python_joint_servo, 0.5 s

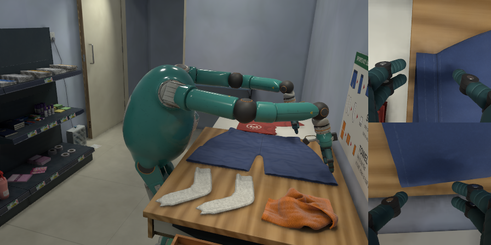R joints 88 57 -65 53 79 -72 -59, 695 -389 928, 33 -8 -94, 26 97 1, 59, tips 0 -39 145, 12 38 146, -12 38 146. L joints 99 23 -65 46 -108 75 -62, 691 25 931, 32 -9 -94, -26 -96 0, 63, tips 0 40 146, 12 -39 147, -12 -39 147. Torso joints 456. Base. Camera 111 -1503 1476, -2 94 -33, 100 3 3
right.servo_j([1.539, 1.002, -1.139, 0.920, 1.371, -1.258, -1.033])
right.gripper.move(0.059)
right.move_thumb(0.000, -0.039, 0.145)
right.move_index(0.012, 0.038, 0.146)
right.move_middle(-0.012, 0.038, 0.146)
left.servo_j([1.727, 0.405, -1.135, 0.799, -1.879, 1.308, -1.083])
left.gripper.move(0.063)
left.move_thumb(0.000, 0.040, 0.146)
left.move_index(0.012, -0.039, 0.147)
left.move_middle(-0.012, -0.039, 0.147)
torso.move(0.456)
base.move(0.000, 0.000, 0.000)

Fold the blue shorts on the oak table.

right.servo_j([1.538, 0.996, -1.139, 0.904, 1.365, -1.250, -1.042])
right.gripper.move(0.060)
left.servo_j([1.729, 0.394, -1.137, 0.777, -1.881, 1.297, -1.090])
left.move_thumb(0.000, 0.041, 0.146)
left.move_index(0.012, -0.040, 0.147)
left.move_middle(-0.012, -0.040, 0.147)
